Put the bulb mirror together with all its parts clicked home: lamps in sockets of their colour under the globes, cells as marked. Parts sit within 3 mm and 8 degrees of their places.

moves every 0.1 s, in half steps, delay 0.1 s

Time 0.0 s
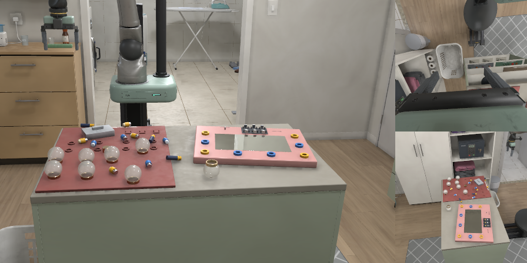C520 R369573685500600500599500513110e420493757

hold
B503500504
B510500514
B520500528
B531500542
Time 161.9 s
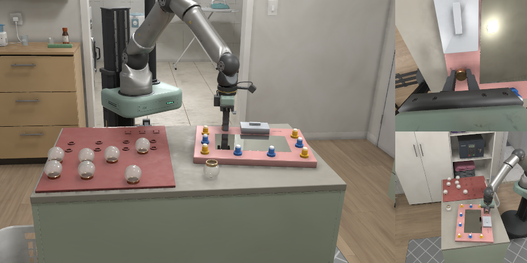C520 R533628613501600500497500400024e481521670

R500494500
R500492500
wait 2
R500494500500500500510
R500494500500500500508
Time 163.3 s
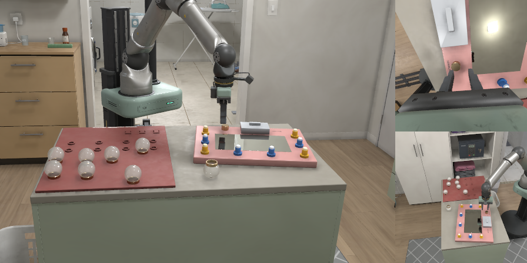C520 R527616606506600503493504400037e473518668

R436476422509510478500e437512453
R430482422508512477506e439514457
R430486425505512477500e440516461
R425488425502512477506e439518463
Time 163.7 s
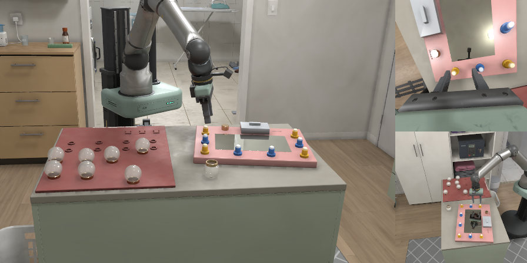C520 R513611589523597508486511402051e460521658

R419490428501512479500e438518467
R418492433499512480505e436520469
R418494436498512479500
R414494437496512478500
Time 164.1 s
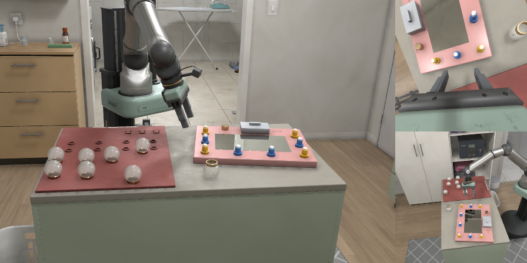C520 R495609573539592505479514403062e446525651

R410496442495512479500
R407498444494512480500
R406498449492512482500
R405498453492512482500
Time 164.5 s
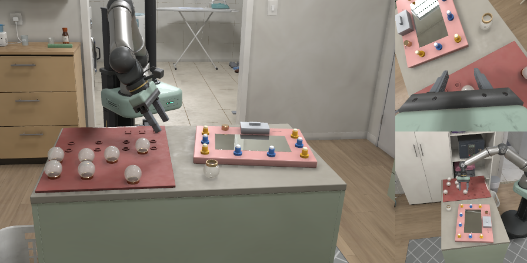C520 R475608560553585498473514405062e431531647

R401500457491512483500
R398502460489512482500
R398500463488512484500
R397502468488512486500
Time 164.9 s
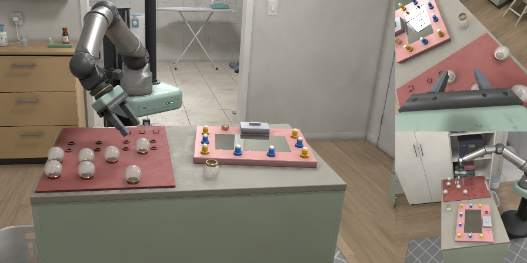C520 R452608551563576487466511407062e417537645

R395504472488512486500
R394504476487512485500
R393506480485512486500e431534510
R396506483487512488500e433538511
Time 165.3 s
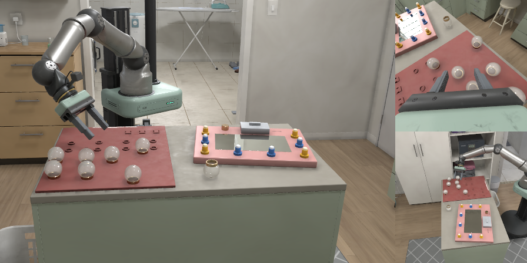C520 R429608545569567473459506409062e403544646

R402508489487512491500
R415512492488510492500
R436516496490508493500
R456522498493506496500
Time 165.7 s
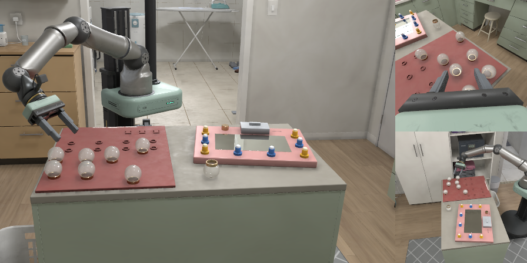C520 R408611543571559462452501412062e392551648

R479520499
R493518499
R500510500
hold
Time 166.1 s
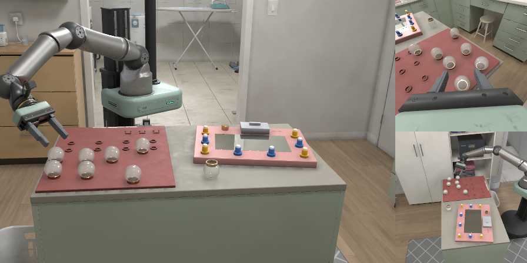C520 R404615542571558459450500413062e390554648

R500500500
hold
hold
hold
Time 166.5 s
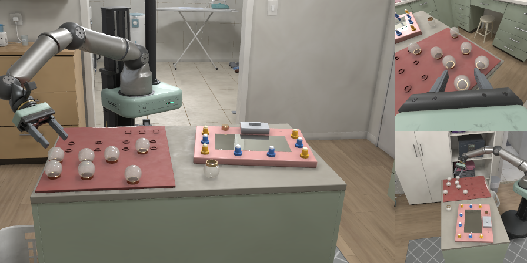C520 R404615542571558459450500413062e390554648

hold
R501516501
R500534503
R499548501
R500550500
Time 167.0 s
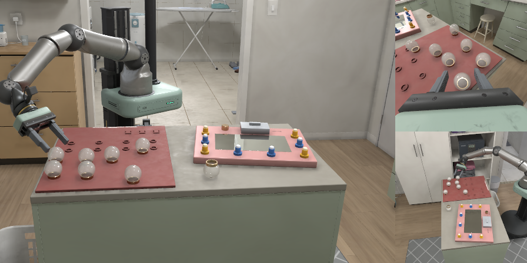C520 R404621543571558459450500413062e389557647

R501540499
R500524500
R500510500
hold
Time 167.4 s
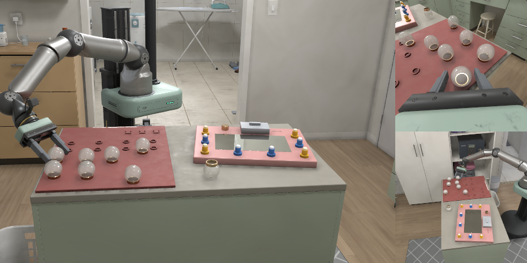C520 R404627543571558459450500413062e389560646

hold
R500500500500500500488
hold
hold
hold
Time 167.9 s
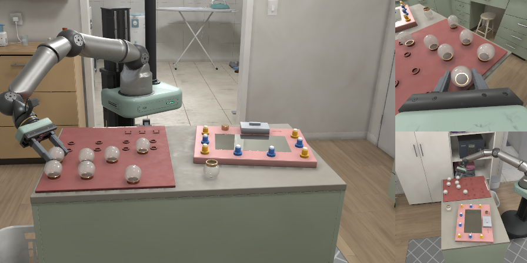C520 R404628543571558459450500413050e389560646

R500500500500500500483
hold
hold
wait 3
R500484500
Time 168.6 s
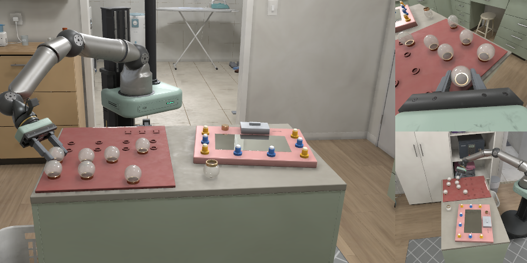C520 R404628543571558459450500413044e389560646

R500466500
R510452501
R527446503501496499500
R558450507500490500500
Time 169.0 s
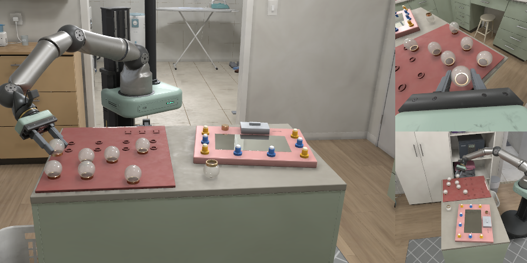C520 R407618543571557460451500413044e391554648

R588462513500486500500
R606472518500484500500
R610478522500482500500
R609484527500482500500
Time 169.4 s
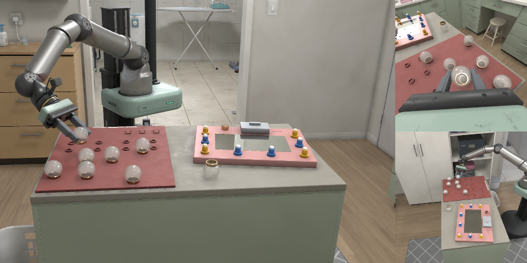C520 R429611547575558469462500408044e398544648

R609486529500482500500
R608488534500480500500
R606492538500480500500
R604494541501482499500e527478503
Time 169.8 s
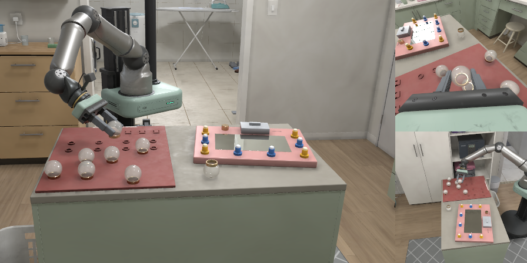C520 R453609554579558480475500403044e406537648

R602494545500482500500e527478503
R600494551500480500500e531478504
R599496555500480500500e534478504
R596498558500482500500e531480504
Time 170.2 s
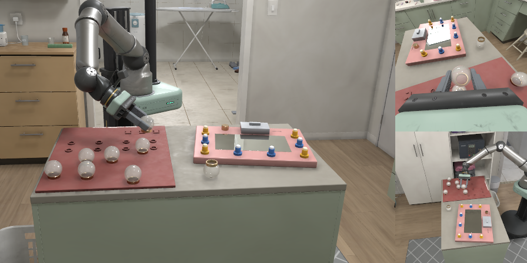C520 R476608565581558491490500401044e413532649

R596500561500480500500e531482504
R592500565500480500500e530484503
R589502568501480501500
R585502573500480500500
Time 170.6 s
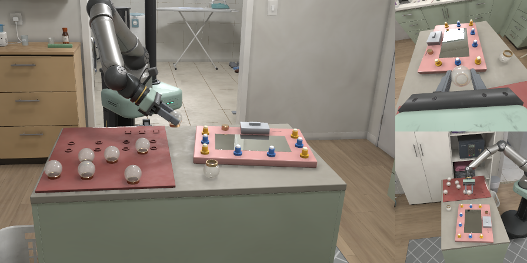C520 R496608580582558504505500400044e420528650

R582506576500480500500
R572508572500482500500
R562510565500484500500
R548516555501486499500
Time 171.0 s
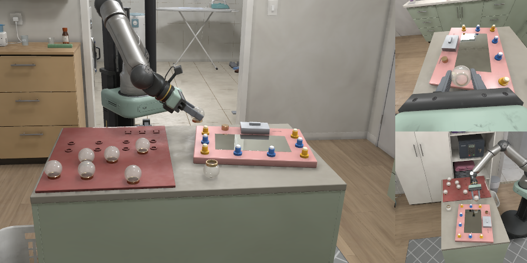C520 R513609596580558515519499402044e426525651

R533522538500490500500
R518522519
R505516507
R499510499
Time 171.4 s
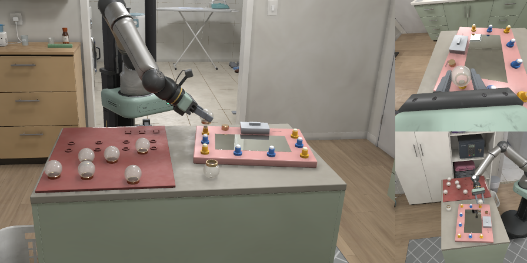C520 R517614601579558519523500403044e428527650

hold
hold
hold
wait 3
R500512500
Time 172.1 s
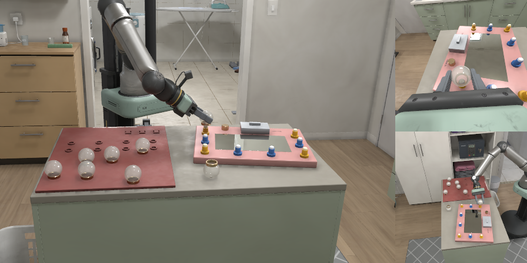C520 R517614601579558518523499403044e428527650

R499524501e492518488
R499530501
R499530501
R500524500
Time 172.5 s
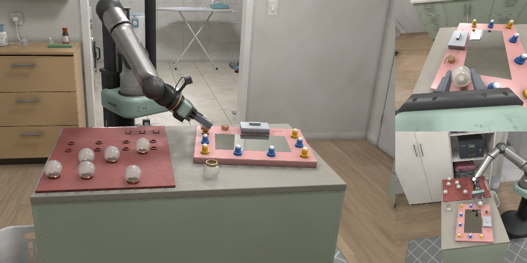C520 R517620601580558518523500403044e427531647

R500518500
hold
R499508499
hold
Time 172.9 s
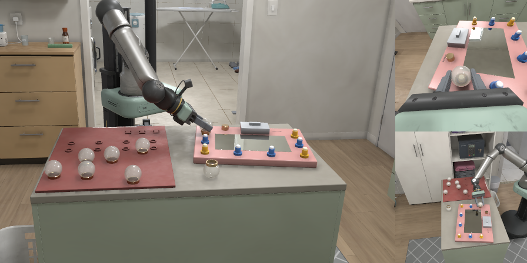C520 R517622601580558518523499403044e427532646

hold
R498506496
R498504496
R500504497
R504500501500500500500
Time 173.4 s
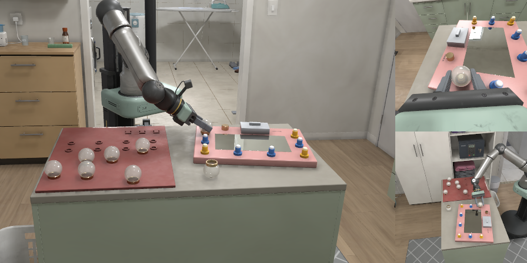C520 R517622601579558519523500403044e427532646

R500498503
R497498503
hold
R497500497
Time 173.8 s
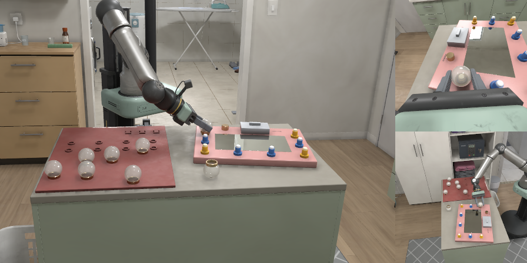C520 R517622601579558519523500403044e427532646

R498500496
R501500496
R501502499
R500504500
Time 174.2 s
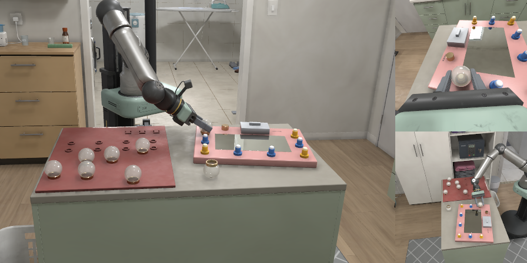C520 R517622601579558519523500403044e427532646

hold
hold
hold
R500508500
R501516501
